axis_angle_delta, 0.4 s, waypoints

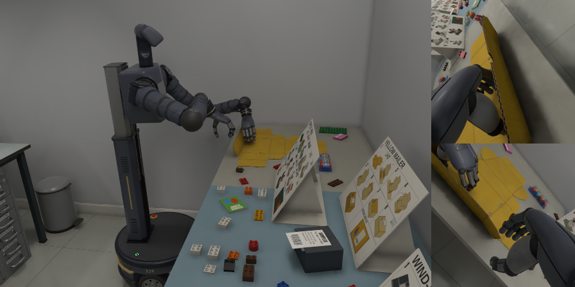R 426 -73 123, 1 0 -100, 99 17 1, 47, tips 15 16 124, 21 77 125, 4 78 125, -12 78 122, -28 81 109. L 550 127 17, 18 -3 -98, 6 100 -2, 63, tips 13 -6 124, 20 -84 125, 4 -85 125, -12 -86 122, -28 -88 109. Base. Camera 549 -1775 726, -9 93 -36, 100 8 -5

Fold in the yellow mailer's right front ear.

right position: 0.6 0.1 -0.2; rotation: -0.09 1.00 0.02 0.2; gripper: 4.7; thumb: 0.0 0.0 0.0; index: 0.0 0.0 0.0; middle: 0.0 -0.1 0.0; ring: 0.0 0.0 0.0; little: 0.0 0.1 0.0
left position: -0.1 0.2 -2.1; rotation: 0.56 0.82 -0.04 1.5; gripper: 6.1; thumb: 0.4 -0.5 0.1; index: 0.3 -0.5 0.1; middle: 0.0 -0.1 0.0; ring: 0.0 0.0 0.0; little: 0.0 0.0 0.0
base: 0.0 0.0 0.0
